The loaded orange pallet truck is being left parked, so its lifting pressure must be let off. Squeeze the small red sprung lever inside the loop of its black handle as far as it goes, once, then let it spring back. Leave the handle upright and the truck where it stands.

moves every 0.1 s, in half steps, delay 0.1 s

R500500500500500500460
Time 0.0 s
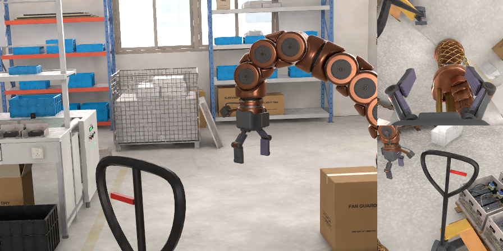C510 R538590626500600500571500570096e591531605

R491504505495500506460
R478508514486500515460
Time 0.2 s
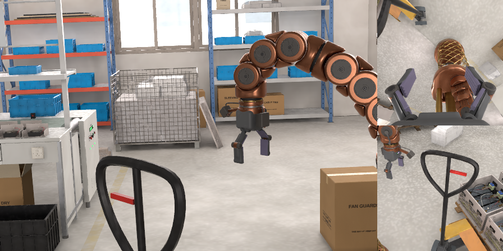C510 R538590626500600500571500570095e591531605

R463516526479500522460
R448522534477500526460
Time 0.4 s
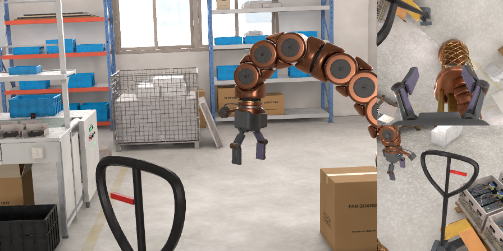C510 R535591628494600494571509570082e592531608

R437528537475500527465
R433528541473500527500
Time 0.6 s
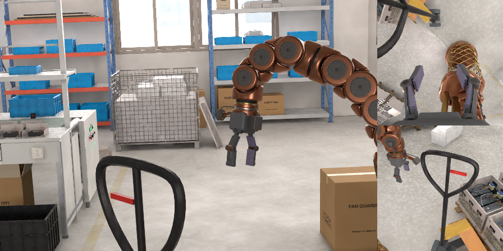C510 R529593631485598485569521569064e592534615

R433528539473500527500
R431528539475502529500
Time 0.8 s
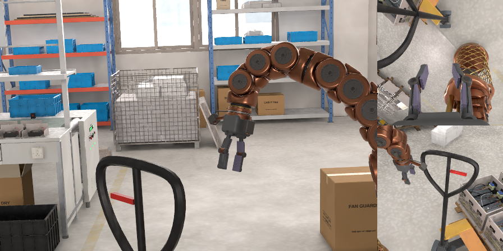C510 R522596636476594475567534566045e590538624

R433528537475502529500
R432528535473500529500
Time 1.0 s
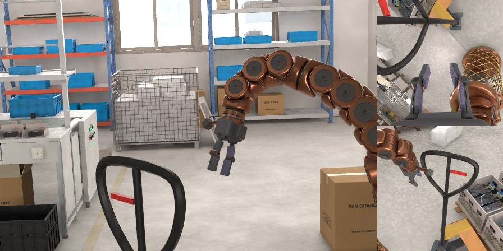C510 R515599639467588467563547562042e588542632

R430526534475500529500
R430524534475502529500
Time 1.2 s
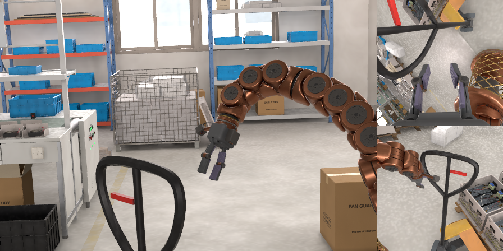C510 R508602643459581458558558557042e586549639

R428526532475502529500
R426526532473502529500
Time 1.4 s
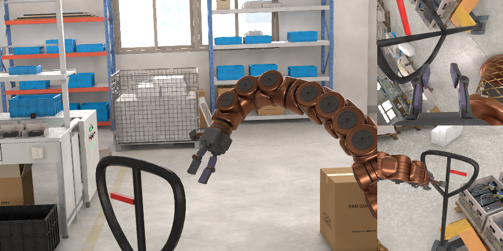C510 R501604646451573451552569551042e583556645

R426524528473502529500
R425526524475502529500
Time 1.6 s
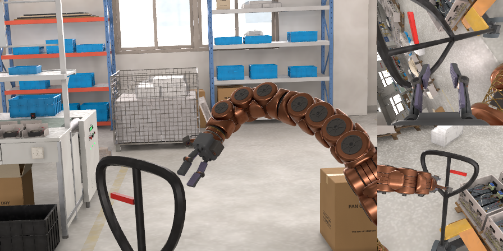C510 R493607649445562445545578543042e578564650

R425524520475502529500e444588530
R422522517475502529500e446582530
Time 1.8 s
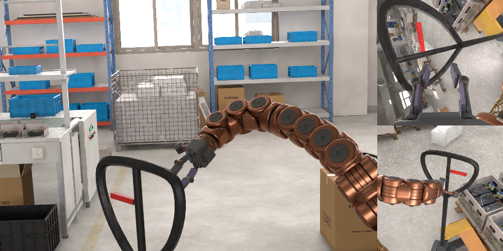C510 R487608651440554441539584537042e572573654

R420522511473500529500e444584530
R421520501473500529500e441590520
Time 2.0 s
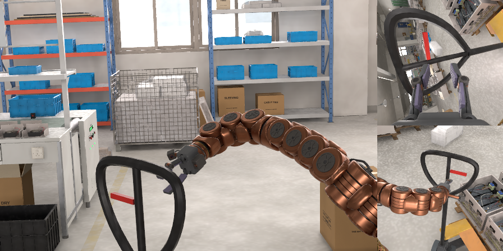C510 R477611653434539436528592527042e566582657

R426516492473502529500
R434508482473502529500
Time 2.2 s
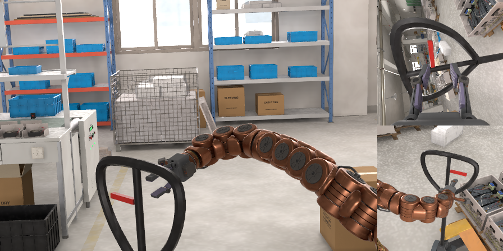C510 R469613653431526432519597518042e559591659

R448502480475502527500
R462500480477502524500
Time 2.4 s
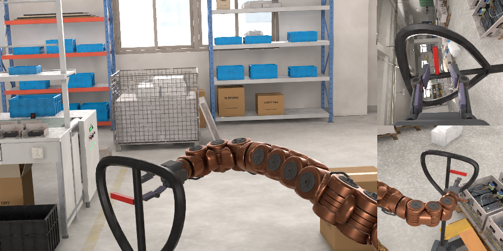C510 R463614651429513431509599509042e554599659

R478498485484502516500
R491500493
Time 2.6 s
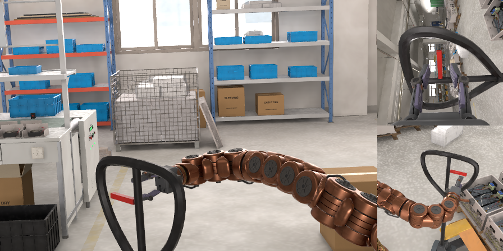C510 R459614649428502430502600501042e552604659

hold
hold
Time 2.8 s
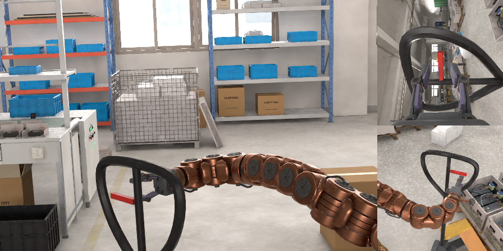C510 R459614649428500431500600500042e551606658

hold
R480500480
R458502459
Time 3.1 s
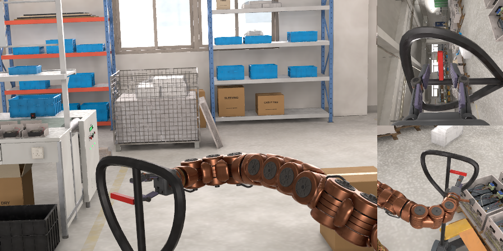C510 R459614649428500431500600500042e551606658

R448504448
R453502454500500500500
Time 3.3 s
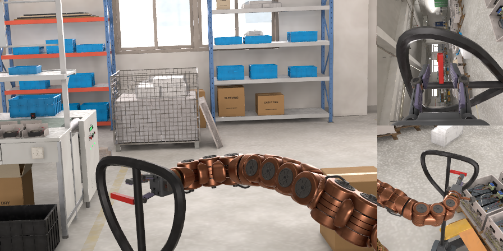C510 R454614644428500430500600500042e548606656

R458500461
R467500468500500500460
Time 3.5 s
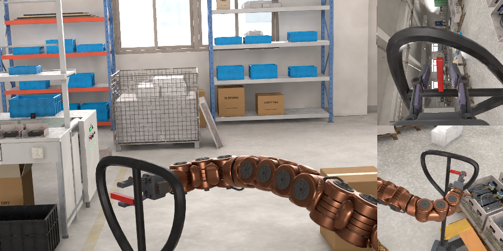C510 R449614640429500430500600500042e544606653

R480500480500500500460
R489498489502500502460
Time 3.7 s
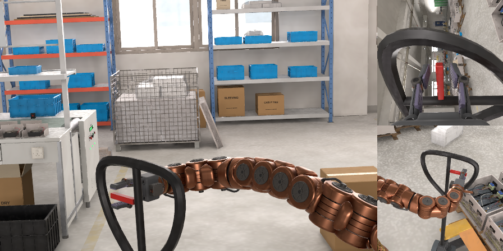C510 R446614636429500430500600500042e541606651

R498486496511502511461
R502474496522500521500
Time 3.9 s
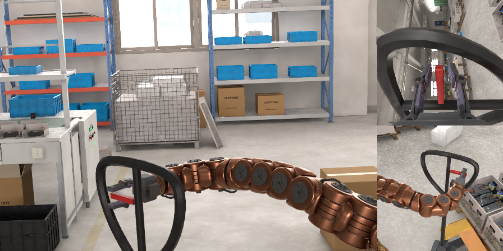C510 R444614635429500430499600500031e540607650

R505466494527500527500e500500484
R507460493529500529500e500500480
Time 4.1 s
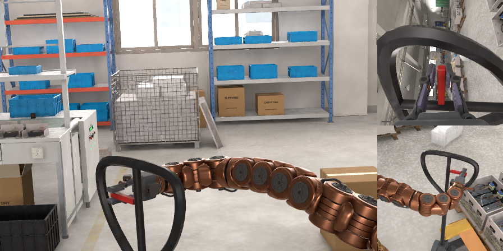C510 R444612635428500430493599508017e540606649

R509460489529500529500
R511464489527500527500
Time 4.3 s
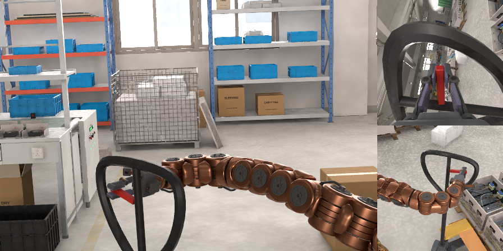C510 R445610634428500430485598516014e540606647

R509478493514500518500
R504492496
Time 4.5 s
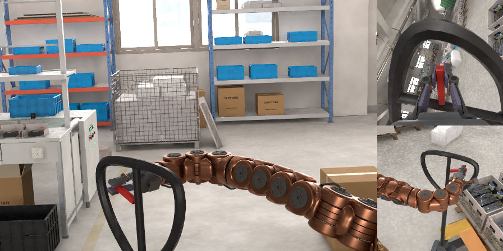C510 R445606634428501431473592529014e540606645

hold
hold
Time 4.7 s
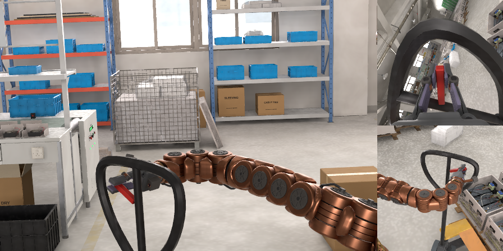C510 R446606633428501431471591531013e540606645

R500510502487500490500
R495524506476500479500
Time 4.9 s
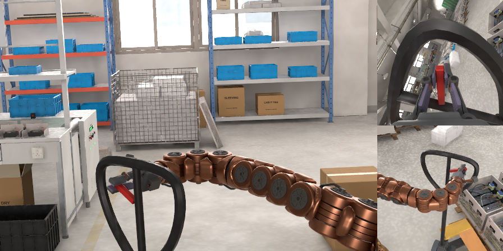C510 R446606633428501431471591531013e540606645

R493538507467500470500
R495546506467500468500
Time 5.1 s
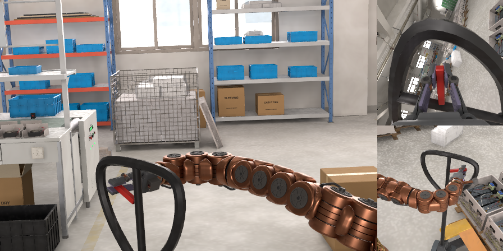C510 R445607634428500430476594524013e540606646

R498550504469500468500
R500550502475500473500
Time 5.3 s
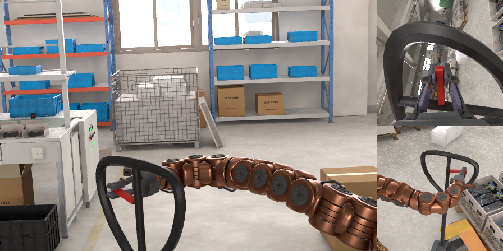C510 R444611634428499430487598512013e540606648

R500540500486498482500
R500526498501498494540
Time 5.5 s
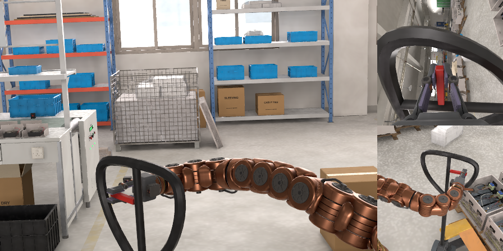C510 R444613635428498431495600503013e540607649

R500520498502498496540
R500512498502498498540
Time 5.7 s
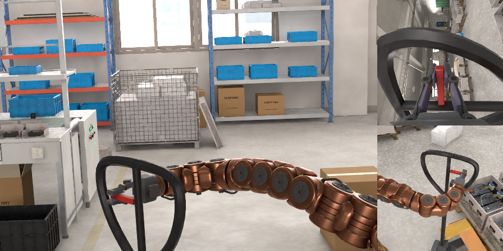C510 R444615635428499431499600499015e540607650

R500496500502498498540
R502488502502500500540
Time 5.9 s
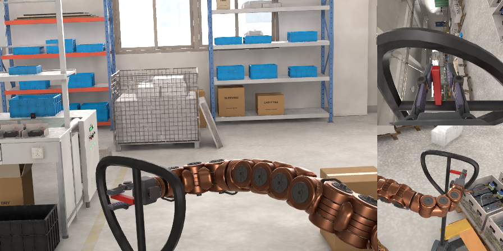C510 R444616635428499430500600500030e540607650

R506492505500500500540
R511498511500500500540
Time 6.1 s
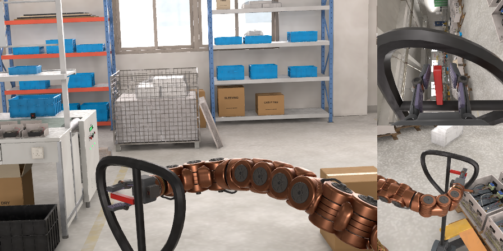C510 R444615635428500430500600500045e540606650

R531500530500500500540
R551498550500500500534
